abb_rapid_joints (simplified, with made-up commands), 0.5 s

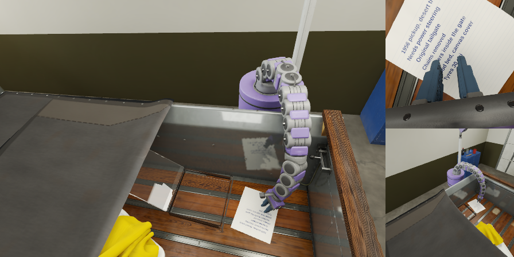R joints -15 31 5 15 139 -10 107, 605 -21 84, 7 -34 -94, -91 -40 8, 25. Torso joints 277. Base. Camera 1202 -204 1309, -69 -18 -71, -14 98 -11
MoveAbsJ [-14.6,31.4,4.9,14.7,139.1,-10.4,106.8], v10, fine, tool0;
g_MoveTo 25.0;
Set_torso [277.1];
Set_base [0.0,0.0,0.0];

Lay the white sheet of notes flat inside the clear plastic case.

MoveAbsJ [-15.8,32.1,5.0,14.3,141.6,-8.8,109.4], v80, fine, tool0;
Set_base [0.0,0.1,0.0];
